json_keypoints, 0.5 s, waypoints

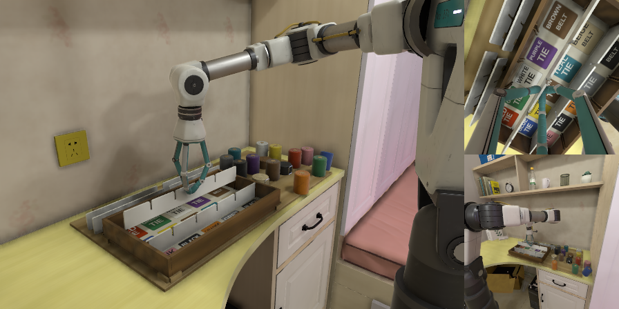R 542 -259 93, 5 -1 -100, -91 40 -5, 0, tips 0 -8 199, 4 4 199, -4 4 199. Base. Camera 199 515 494, 26 -91 -34, -96 -28 0
{"arm": {"points": [535.5, -257.5, 212.9, 550.8, -263.0, 93.5, 532.5, -255.0, 92.5], "thumb": [0.0, -8.0, 199.0], "index": [4.1, 3.6, 199.1], "middle": [-4.0, 3.6, 198.9]}, "base": [0.0, 0.0, 0.000]}

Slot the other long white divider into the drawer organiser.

{"arm": {"points": [536.1, -257.4, 208.9, 553.6, -263.9, 89.7, 530.9, -253.9, 88.4], "thumb": [0.0, -11.1, 199.4], "index": [5.5, 4.9, 199.3], "middle": [-6.8, 5.5, 199.2]}, "base": [-0.1, -0.1, 0.000]}
